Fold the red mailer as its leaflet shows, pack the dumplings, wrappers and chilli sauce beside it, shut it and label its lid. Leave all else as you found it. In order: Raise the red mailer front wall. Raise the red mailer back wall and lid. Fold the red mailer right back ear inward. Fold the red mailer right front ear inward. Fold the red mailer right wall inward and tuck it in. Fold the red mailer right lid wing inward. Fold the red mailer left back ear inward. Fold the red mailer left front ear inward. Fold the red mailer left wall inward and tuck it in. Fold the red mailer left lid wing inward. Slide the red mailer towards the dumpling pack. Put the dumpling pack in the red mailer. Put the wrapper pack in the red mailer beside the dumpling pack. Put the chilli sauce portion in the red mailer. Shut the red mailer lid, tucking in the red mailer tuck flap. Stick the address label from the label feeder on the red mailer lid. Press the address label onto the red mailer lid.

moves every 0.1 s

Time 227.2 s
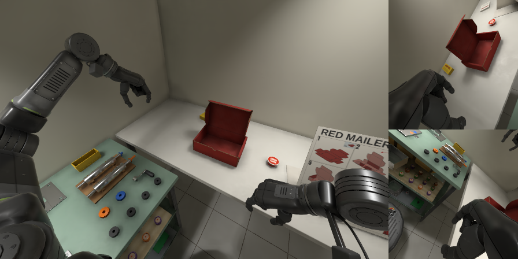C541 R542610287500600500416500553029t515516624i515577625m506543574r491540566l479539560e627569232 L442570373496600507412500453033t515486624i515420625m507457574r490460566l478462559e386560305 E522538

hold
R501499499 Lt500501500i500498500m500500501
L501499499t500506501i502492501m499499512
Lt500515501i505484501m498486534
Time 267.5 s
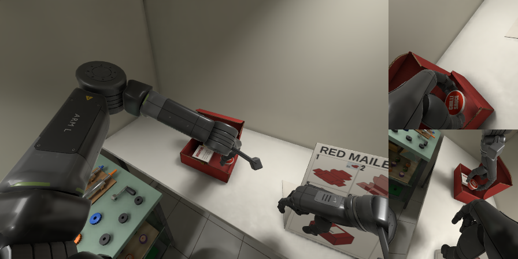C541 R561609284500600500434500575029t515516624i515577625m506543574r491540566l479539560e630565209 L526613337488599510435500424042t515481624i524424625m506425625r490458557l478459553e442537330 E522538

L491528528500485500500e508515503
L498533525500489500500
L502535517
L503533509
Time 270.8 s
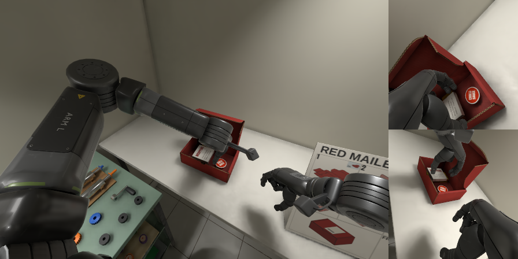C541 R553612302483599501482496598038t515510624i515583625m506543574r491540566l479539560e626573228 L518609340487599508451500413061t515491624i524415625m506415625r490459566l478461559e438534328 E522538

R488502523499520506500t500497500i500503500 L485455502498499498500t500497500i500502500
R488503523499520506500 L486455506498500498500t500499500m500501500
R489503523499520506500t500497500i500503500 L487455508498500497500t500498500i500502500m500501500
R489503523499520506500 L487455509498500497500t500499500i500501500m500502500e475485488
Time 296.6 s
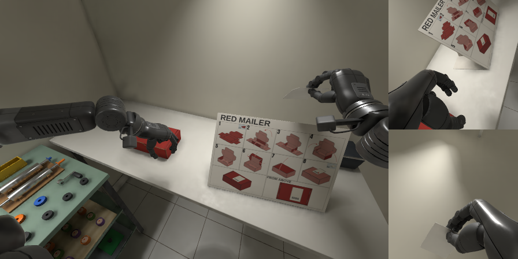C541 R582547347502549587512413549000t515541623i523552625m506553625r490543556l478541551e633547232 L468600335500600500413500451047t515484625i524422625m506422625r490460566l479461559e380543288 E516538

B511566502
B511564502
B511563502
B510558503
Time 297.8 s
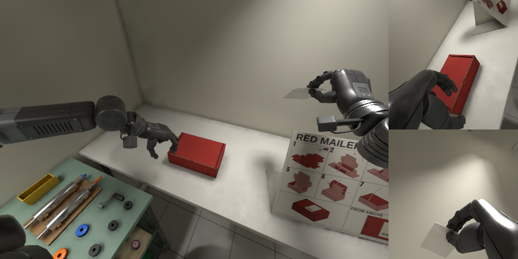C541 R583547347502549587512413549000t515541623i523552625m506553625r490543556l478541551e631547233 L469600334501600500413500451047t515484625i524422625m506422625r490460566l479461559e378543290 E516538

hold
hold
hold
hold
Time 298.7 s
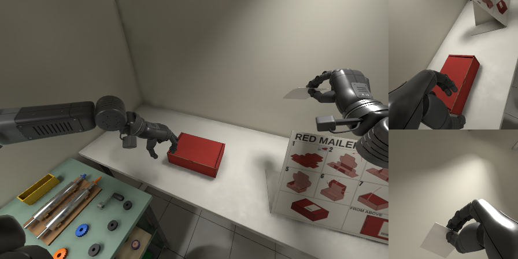C541 R582547347502549587512413549000t515541623i523552625m506553625r490543556l478541551e630547234 L468600335500600500413500451047t515484625i524422625m506422625r490460566l479461559e377543290 E516538

R457503504500503500500 L504503519500508498500t500494499i500503500m500502500r500500499l500500499
R442505506500504500500t502507498i499495498e480494553 L504505526499511498500t500498500i500502500r499500500l499500500
R443507507500504500500e473491555 L504505527499511498500t500496500i500505500m500504500
R444511506500504500500 L505504526499512498500i500504500m500504500r500500501l500500501
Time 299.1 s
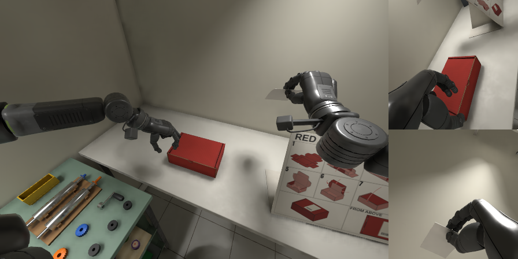C541 R564549349506549587514413548000t515541623i523552625m506553625r490543556l478541551e623545251 L470602343502600498407502462041t515480624i524425625m506425625r490460566l478461559e381543295 E516538

R447516505500503500500 L505503525500511498500t500496500i500505500m500504500
R449524504500503500500e463509551 L505504524500511498500t500497500m500504500
R453528504500503500500e461511546 L505504524500511497500t500496500m500501500r500500499l500500499
R455533503e460517541 L505504525500512497500t501489498i499505499m500504499r500500497l500500498
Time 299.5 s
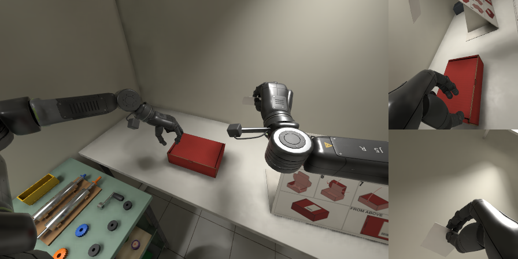C541 R544558351510549586516413548000t515541623i523552625m506553625r490543556l478541551e609547270 L472604353505600497403504477032t515476624i524430625m506429625r490460566l478461560e387545302 E516538

R458535503500502500500e460522536 L505503525500511498500t500497500i500505500m500504500r500501500l501500500
R460538503500502500500e460525532 L505504524500511498500t499498500r500500501l501500501
R461539503500502500500e457525529 L506504524499511498500t499499501i501503501m500503501
R461538503500502500500 L505503524499511498500i500503500m500504500
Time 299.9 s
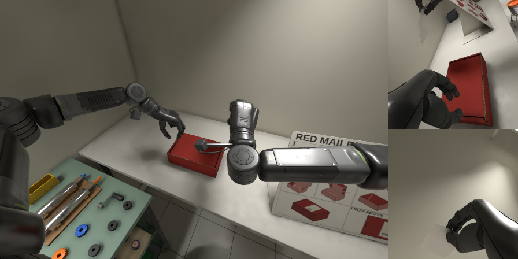C541 R528572353512549586517414547000t515541623i523552625m506553625r490543556l478541551e594556283 L473606363508600495401507492022t515471624i524435626m506433625r490460566l479461560e395548309 E516538

R460539503500502500500 L506503525500511498500t500497500i500504500m500504500
R461539503500502500500e455529517 L506504524500511498500t500497500m500505500
R461539503500502500500e455528513 L506504524500511498500t500495498i500503499m500501499r500500499l500500499
R461538503e454528510 L505503524500511498500t500499500i500503500m500501500r499500500l499500500
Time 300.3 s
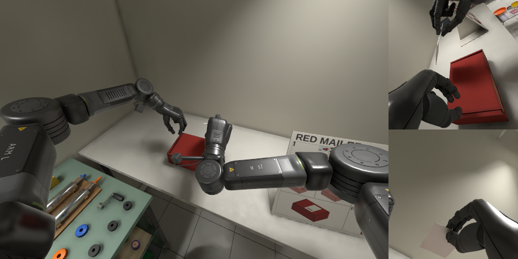C541 R512588355515549586518414547000t515541623i523552625m506553625r490543556l478541551e577567290 L476608373510599493401510507013t515467624i524440625m506438625r490460566l479461560e407552317 E516538

R463536502500501500500e457532505 L505503523500511498500t500499500i500502500m500501500r499500500l500501500
R476524501500501500500e472524501 L504502515t501491498i499505499m500505499r500500498l500500499
Lt500500501i500501500m500501500r501500500l501500500
L501499499500500500500t500499500i500501500m500501500
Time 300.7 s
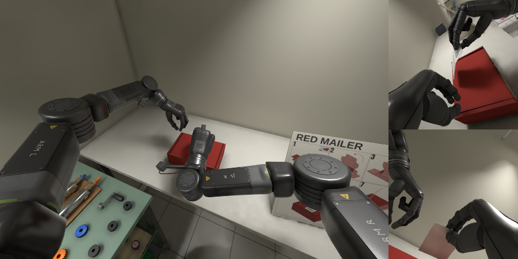C541 R502599356516549585519414547000t515541623i523552625m506553625r490543556l478541551e566576290 L477609379511599491402513516005t516462623i523444625m506441624r490460565l479461559e418555321 E516538

Lt501493498i499504499m500504499r500499499l500500499
Lt500499500i500499500m500499500r500500501l500500501
R500499499 Lt499503501m500500501l500500501
R501504500 L504499498t499506502
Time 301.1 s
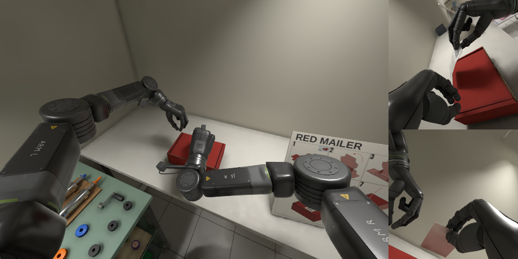C541 R502598356516549585519414547000t515541623i523552625m506553625r490543556l478541551e566576291 L477609379511599491402513516003t516460623i523444625m506442624r490460566l479461559e418555321 E516538

R502512500e500518495 L511500495
R502520500e501528491 L517501492
R502523498e500532489 L520502491
R500522494e497527490 L520502492
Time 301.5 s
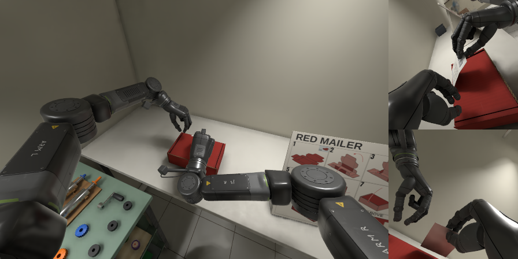C541 R503605356516550585519414547000t515541623i523552625m506553625r490543556l478541551e566584288 L482610377511599491402513516008t515465625i523442625m506442625r490460566l479461560e419555321 E516538

R498521490e496524490 L519502492
R496520487e495524489 L515502493
R496520487e495527487 L509500495
R496520488e495528485
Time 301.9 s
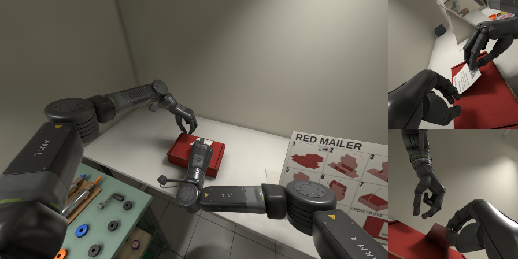C541 R501613352516550585519414547000t515541623i523552625m506553625r490543556l478541551e565594284 L488612375511599491402513516008t515465625i523442625m506442625r490460566l479461560e420556322 E516538

R498521490e495525486
R498517493e495516491 L511501495
R499510496 L529505487
R500502498 L542510481
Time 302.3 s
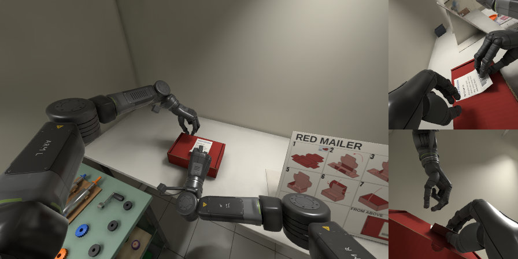C541 R500620350516549585519413547000t515541624i523552625m506553625r490543556l478541551e563601280 L492612373511599491402513516008t515465625i523442625m506442625r490460566l479461560e421556322 E516538

L544513481
L533518485
Rt501507498m499495498 L521520490
L510520495e508509501
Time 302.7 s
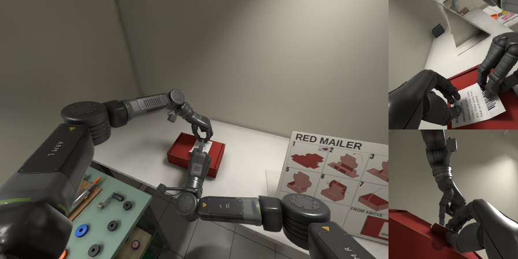C541 R500620350516550585519414547000t515541624i523552625m506553625r490543556l478541551e563601280 L506619368511599491402512516008t515465625i523442625m506442625r490460566l479461560e426559324 E516538

L503518498e506507501
L501515498
Rt502509497 L501515497500501501500
hold
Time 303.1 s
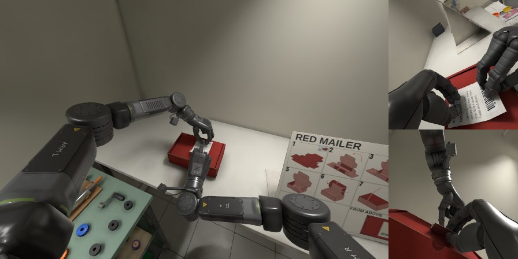C541 R500621350516549585519413546000t515540624i523552625m506552625r490543556l478541551e564601281 L507621369511599492402513516006t516463624i523442625m506442625r490460566l479461560e428560325 E516538

Lt498503501
hold
L502513497t497503501
L502507497
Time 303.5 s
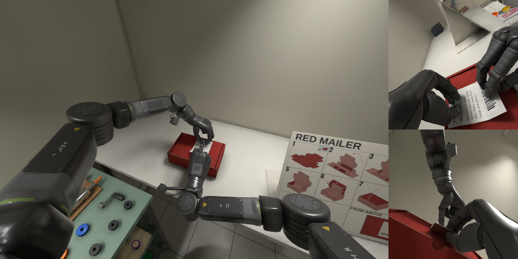C541 R500621350516549585519413547000t515540624i523552625m506552625r490543556l478541551e564601281 L507621369511599492402512516007t516463624i523442625m506442625r490460566l479461560e429560325 E516538

L502500497t497503501
L501492498t497503501
L500486498
R500498496 L500486498
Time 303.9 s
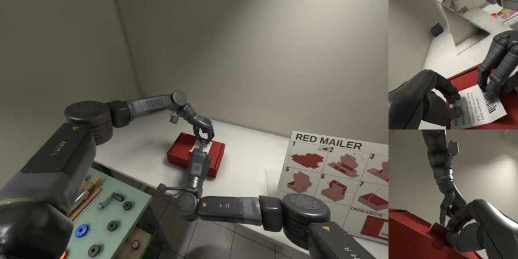C541 R500620350516550585519414547000t515540624i523552625m506552625r490543556l478541551e563601280 L506620367510599491402512517010t514466625i523442625m506442625r490460566l479461560e427558324 E516538

R499498494 Lt501499499
R499499493 Lt502498499
R499498494e498506496
R499498495
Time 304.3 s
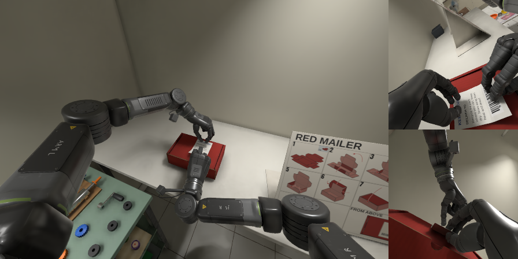C541 R499620348516550585519414547000t515540624i523552625m506552625r490543556l478541551e563602279 L506617367511599491402512517009t515465624i523442625m506442625r490460566l479461560e427558324 E516538

hold
L500498499
hold
hold
hold
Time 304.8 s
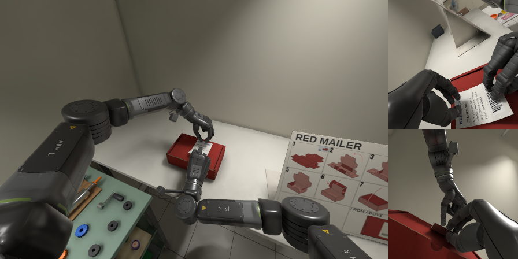C541 R499620348516549585519414547000t515540624i523552625m506552625r490543556l478541551e563603279 L506617367511599491402512517008t515465624i523442625m506442625r490460566l479461560e427558324 E516538

hold
R500499498t500509497 L501499498
R500499497
hold
hold
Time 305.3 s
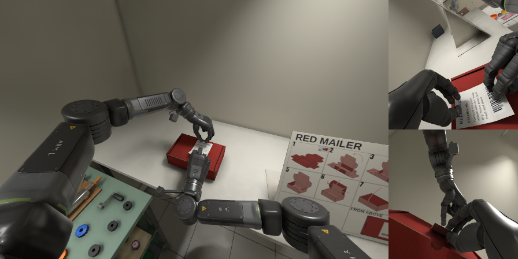C541 R499620347516550585519414547000t515540624i523552625m506552625r490543556l478541551e563603279 L506617367511599491402512517008t515465624i523442625m506442625r490460566l479461560e427558324 E516538

hold
R501498499t501507498i499496499m500497499
R501496499t500502499i500499499m500499499
Rt500499500i500501500m500501500
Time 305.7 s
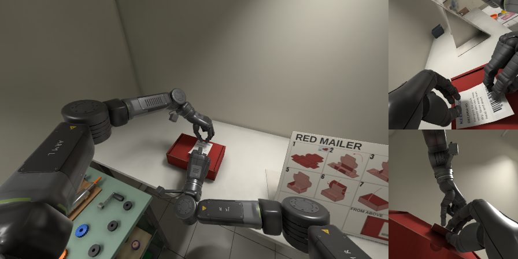C541 R499620347516550585519414547000t515540624i523552625m506552625r490543556l478541551e563603279 L506617367511599491402512517008t515465624i523442625m506442625r490460566l479461560e427558324 E516538

R501496500t500500499i500500499m499500500
R501496500t500499500i500501500m500501500
Rt500499500i500502500m500502500
R501497499t500495500i500505500m500505500
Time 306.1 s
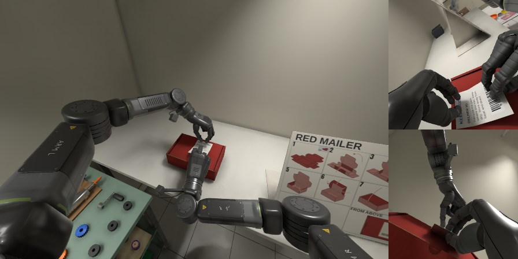C541 R499619348516550585519414547001t515538624i523554625m505554625r490543556l478541551e563602279 L506617367511599491402512517008t515465624i523442625m506442625r490460566l479461560e427558324 E516538

Rt500492500i500508500m500508500r500498504l500499502
Rt500491501i500507501r500499504l501498505
Rt500493501m501504501r500498507l500499504
hold
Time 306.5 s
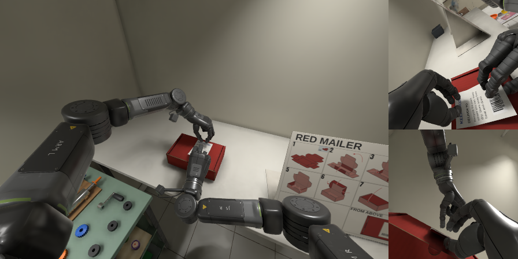C541 R499619348516550585519414547018t515528625i523562625m506561625r490541562l478540556e563602279 L506617367511599491402512517008t515465624i523442625m506442625r490460566l479461560e427558324 E516538

Rr500501503l500500502
R500499496t500499499r500500502 L499496499
R497499489t500500499r500500502l501500502e497510494 L496490500
R493498482t500501500e496517488 L493485501i500499500m500499500
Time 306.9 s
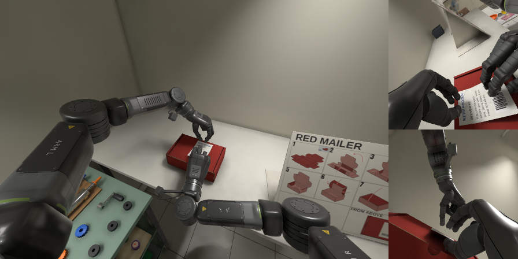C541 R498619345516550585519414547019t515528624i523562625m506562626r490541565l478540558e563603278 L505615367511599491402512517008t515465624i523442625m506442625r490460566l479461560e426557323 E516538

R491496477500499500500t500502500r500500501l500500502e497520485 L490483501501499500500
R491490476500496500500t500502499i500498499m500498499l500499501e501515488 L486485500501498500500t500503500i500497500m500497500
R492481477497493501500t500503500i501501500m500501500e508504495 L480488497501497501500
R495475483493492502500t500501500i501502500m500502500l501500501 L475490495502495502500t500504500i500496500m500496500
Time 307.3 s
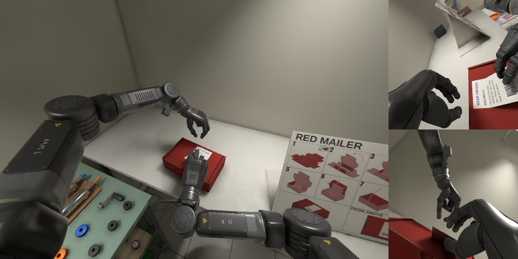C541 R495614337510552585516415550017t515530624i524562625m506562625r490541566l478539559e564609274 L499610368510599493402511514014t515468624i523439625m506439625r490460566l479461560e421554322 E516538

R499478493487494502500 L473491493503494503500
R503487502482497502500t501499500i500503500m500503500 L473491492503494502500t500504500i500496500m500496500e470488488
R505493507479499501500m500502500 L473492492502494502500i500497500e472488487
R506495509478500502500t500498500i500502500m500502500 L473492493502494502500t500504500i500496500m500496500
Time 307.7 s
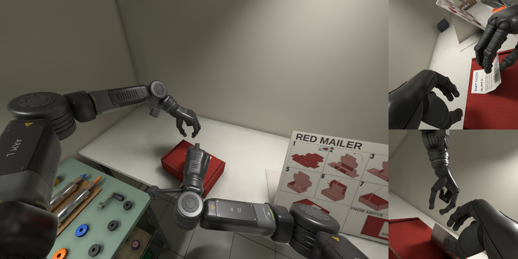C541 R495610338506571570516430570021t515529624i524565625m506565625r490541566l479539560e567606276 L488607366508600497401508506022t515472624i523435625m506435625r490460566l479461560e409549318 E516538

R506496509478500502500t500498500 L473492492502494503500t500504500i500497500m500497500
R506497509479500502500t500497500i500502500m500502500 L473492492502494503500t500504500i500496500m500496500
R507497509479500501500e496489509 L472492492503494503500t500504500i500497500m500497500
R507498510479500501500t499497500i500502500m500502500e495488510 L473492493503495502500t500504500i500496500m500496500
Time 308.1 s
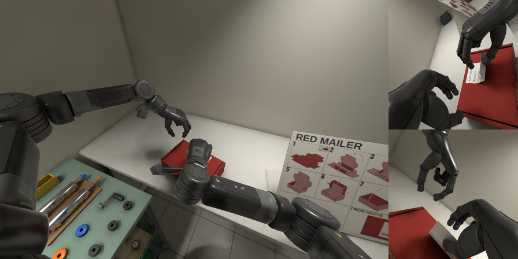C541 R498610341504588547517453587025t517527624i524567625m506567625r490541566l479539560e566603278 L477605363505600501400505498032t515476624i523430625m506430625r490460566l479461560e399547312 E516538

R506498510479500502500t498497500e494487511 L473492493502495502500t500504500i500496500m500496500
R506499511479500502500t498496500i500502500m500502500e496480514 L473492492502494502500t500504500i500496500m500496500
R506499512479500502500t498496500e499471517 L473492492502494503500t500504500i500497500m500497500
R506501517480500501500t498496500i500502500m500502500e501465519 L473491492503494503500t500504500i500496500m500496500
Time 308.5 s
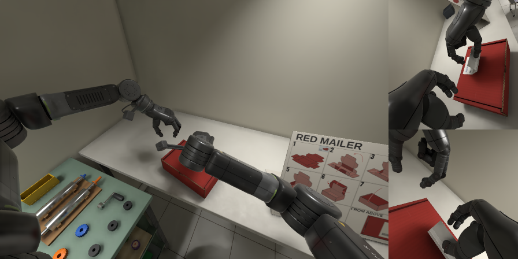C541 R500611345502598520518480596031t516523624i524569625m506569625r490541566l479539560e565596283 L466602361502600504400502491041t514481624i524425625m506425625r490460566l479461560e390545305 E516538

R505507526483500501500e498464518 L473492492503494503500t501504500
R503509529487500501500e496470514 L477493494502495502500
R501505519e496482508 L487495496i500499500m500499500
Rt501503500
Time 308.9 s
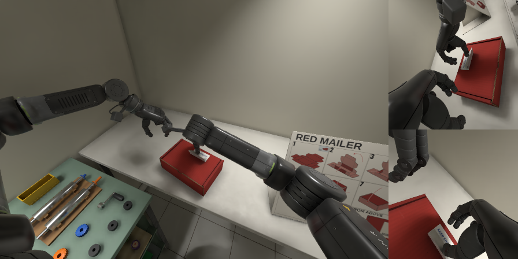C541 R500614353501600505518495598036t513520624i524570625m506570625r490541566l479539560e564584289 L459600359499600507401500485047t515484624i524423625m506423625r490460566l479461560e384545298 E516538

Rt502503500
Rt503504500
Rt503504500
hold
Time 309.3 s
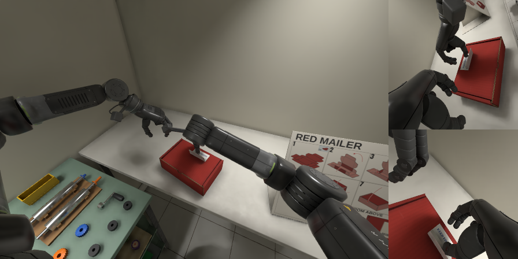C541 R500614353501600505518495598033t513522624i524570625m506570625r490541566l479539560e564584289 L459600359499600507401500485047t515484624i524423625m506422625r490460566l479461560e384545298 E516538

Rt503503500
Rt503503500
Rt501501500 L503501500500501500500t500498500i500501500m500501500
R501498497t499499500e502495501 L508504502499503499500t500490499i500504500m500505499r500500498l500500498
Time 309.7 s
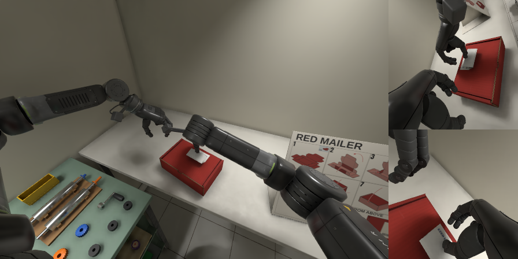C541 R500614353501600505518495598030t516525624i524570625m506570625r490541566l479539560e564584289 L459601359499600507401500486045t515483624i524423625m506423625r490460566l479461560e384545298 E516538

R502498496e504492502 L512507504498505498500t500500501i500500501m500501500r499500500l500500499
R502497496e504490503 L514508504497506498500t500494500i500503500m500503500r500500499
R502497497e503491503 L514509504497506498500t500500501r500500501l500500501
R500496497e502491503 L514509504497506497500t500496499i500504499
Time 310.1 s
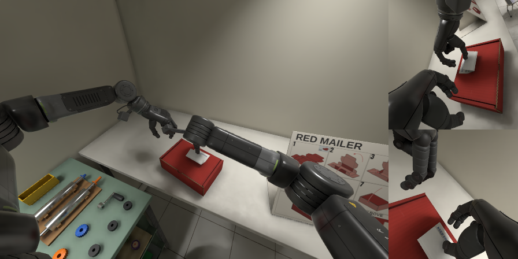C541 R501613352501600505518495598032t515524624i524570625m506570625r490541566l479539560e565581289 L464604361502600502400503494037t515478624i524427625m506427625r490460566l478461559e389546303 E516538

R500495497e501490503 L514509504498506497500t500490498i500506499m500505499r500499498l501499498
R499495497e501490503 L514509504498506498500t499500500i500500501m501500500r500499500l501500500
R499495497e500491502 L514509504498506498500t500496500i500501500m500502500r500500499
R499494496 L514509504497506498500t500502501i500501500m500501501r500500501
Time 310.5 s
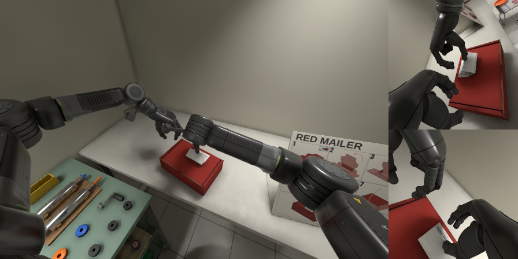C541 R500612352501600505518495598032t515524624i524570625m506570625r490541566l479539560e566578290 L470609363506600499400506502030t515473624i524429625m506429625r490459565l479461559e394549308 E516538

R498494494 L514509504497506498500t500499501i500505500m500504501
R497495493e499495502 L514509504498507498500t500501500i500500501m500501500r500500501
R496495492e499490503 L514508504498507497500t501492499i500503500m500503499r500500499l500500499
R495495491e499489503 L513509504498506497500t500497500i500504500m500504500r500500501l500500501
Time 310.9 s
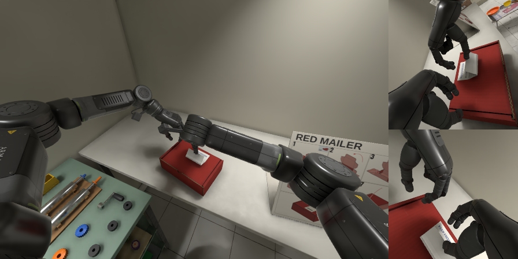C541 R499610349501600505518494598032t515524624i524570625m506570625r490541566l479539560e566576291 L475613365509599494401509511023t516470624i524433626m506432625r490460565l479461559e401552313 E516538

R496496492e498491503 L511507502498504498500t500494499i500505499m500504499r500500499l500500499
R498498495 Lt499502500i500502500m500501500r500500501l500500501
L502500499500501500500m500501500
Lm500500501
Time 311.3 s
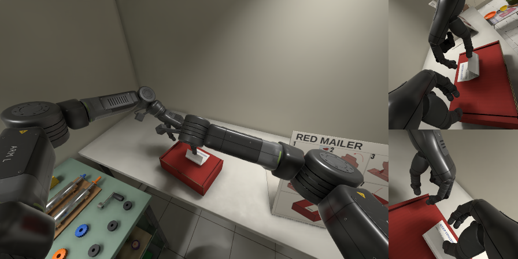C541 R498609348501600505518495598032t515524624i524570625m506570625r490541566l479539560e566573291 L477614366510599493401511513021t515471624i524436625m506435625r490460566l479461560e404554315 E516538

L501498499
hold
R501495499
R501491499e500489502
R502487499e501484503
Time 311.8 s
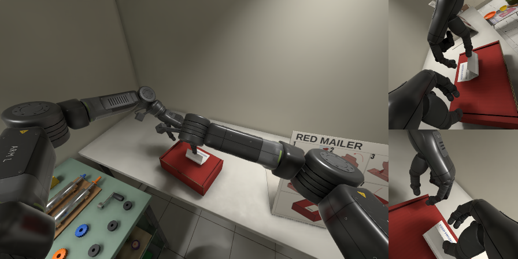C541 R498608348501600505518495598032t515524624i524570625m506570625r490541566l479539560e566572292 L477614366510599493401511513021t515471624i524436625m506435626r490460566l479461560e404554315 E516538

R502487500e501482503
R502492499
hold
hold
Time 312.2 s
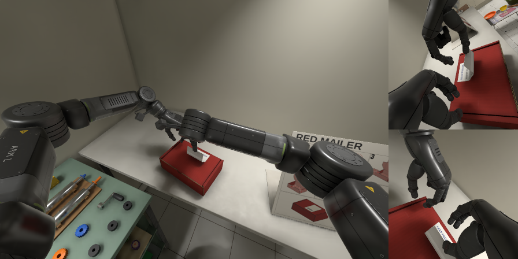C541 R498605348501600505518495598032t515524624i524570625m506570625r490541566l479539560e567567292 L477614366510599493401511513021t515471624i524436625m506435626r490460566l479461560e404554315 E516538

hold
R499499497 L505505495
R498499494 L510511491
R497500493 L512514489
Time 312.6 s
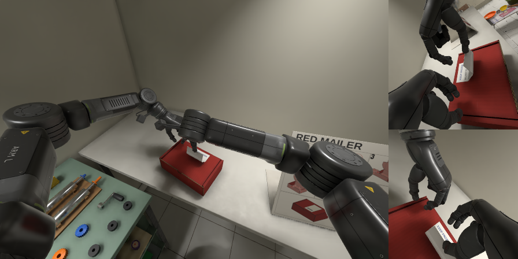C541 R498605347501600505518495598032t515524624i524570625m506570625r490541566l479539560e567567292 L479616364510599493401511513021t515471624i524436625m506435626r490460566l479461560e404555315 E516538

R497500492e498494501 L510514491
R496500492e498490502 L507512493
R496500492e498489502 L504510496500500500500e503502502
R494503490e497489502 L502506497
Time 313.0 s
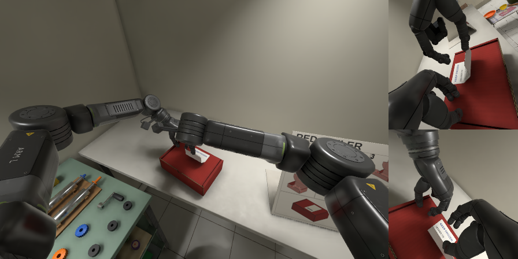C541 R496606345501600505518494598032t515524624i524570625m506570625r490541566l479539560e567565293 L481621362510599493401511513021t515471624i524436625m506435626r490460566l479461560e405556316 E516538

R492504487e495488502 Lt500500501
R491506486e493492502
R491507486 Lt501499501
R491508486
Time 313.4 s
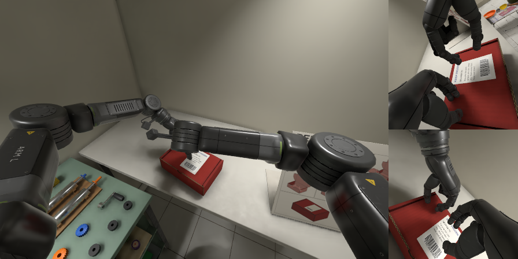C541 R492608340501600506518494598032t515524624i524570625m506570625r490541566l479539560e565562294 L482621363510599493401510513021t515471624i524436625m506435626r490460566l479461560e406556316 E516538

R491508486 L501505498
R491508486
R492507487
R495505491 Lt501499500
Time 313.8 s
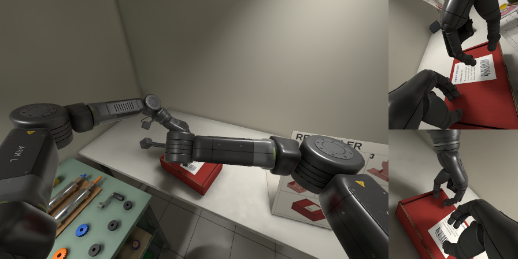C541 R489612335501600506518494598032t515524624i524570625m506570625r490541566l479539560e562565294 L482621363509599493401510513021t515471625i524436625m506435626r490460566l479461560e406556316 E516538

hold
hold
hold
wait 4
R508507509
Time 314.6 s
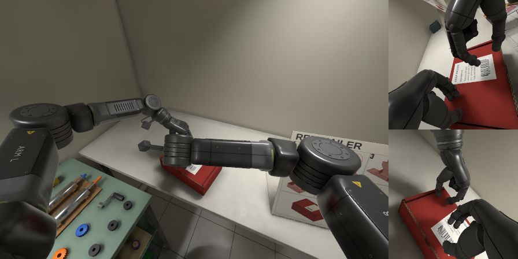C541 R488612335501600505518495598032t515524624i524570625m506570625r490541566l479539560e562565294 L482621363509599493401510513021t515471625i524436625m506435626r490460566l479461560e406556316 E516538

R514515517
R515520517
R509519511 Lt501499499
R504515504
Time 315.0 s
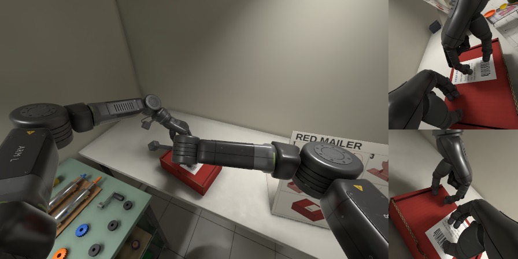C541 R492619340501600505518495598032t515524624i524570625m506570625r490541566l479539560e565568293 L482621363509599493401510513022t515472624i524436625m506435626r490460566l479461560e406556316 E516538

R502510501
R501507499e499512498 Lt501498500
R501507498e498514497
Re498512498
